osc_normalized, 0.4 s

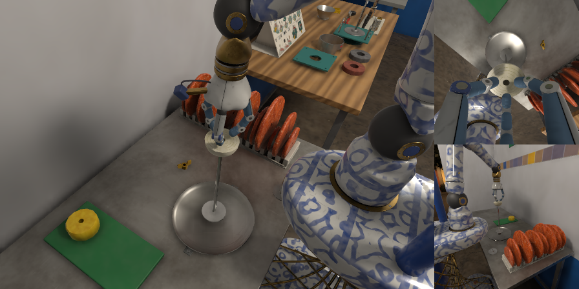R 375 156 352, 1 0 -100, 28 -96 0, 30, tips 0 -24 144, 20 12 143, -19 11 143. Base. Camera 173 558 767, 33 -62 -71, -85 -53 7

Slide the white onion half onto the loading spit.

[0.000, 0.000, 0.000, 0.000, 0.000, 0.000, 0.42, 0.000, 0.000, -0.003, -0.008, -0.003, 0.002, 0.000, -0.001, -0.001, 0.000, 0.000, 0.000]
